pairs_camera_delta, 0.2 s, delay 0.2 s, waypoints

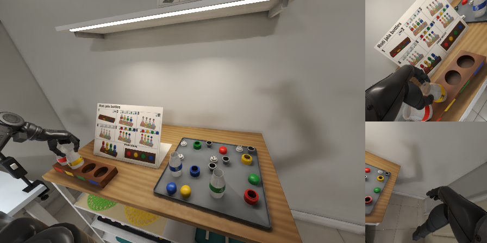R 381 9 134, 7 87 49, 63 -42 65, 96, tips 15 -12 123, 21 106 124, 4 106 125, -13 107 122, -28 104 102. L -530 141 616, 7 87 49, -62 43 -66, 31, tips 15 -23 124, 24 -69 126, 6 -69 126, -10 -43 56, -22 -41 51. Base. Camera 509, -7 -87 -49

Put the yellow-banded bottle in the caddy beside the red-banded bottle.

R: position x=+0 y=+0 z=+0 rotation rx=-0.2 ry=-0.1 rz=+0.1 thumb thumb_x=+0 thumb_y=+0 thumb_z=+0 | L: position x=-1 y=-5 z=-3 rotation rx=-0.1 ry=+0.0 rz=+0.0 grip=+2 thumb thumb_x=+0 thumb_y=+1 thumb_z=+0 index index_x=+0 index_y=-1 index_z=+0 middle middle_x=+0 middle_y=-1 middle_z=+0 ring ring_x=+0 ring_y=+0 ring_z=+0 little little_x=+1 little_y=+1 little_z=+1 | base forward=+0 left=+0 turn_left=+0.0
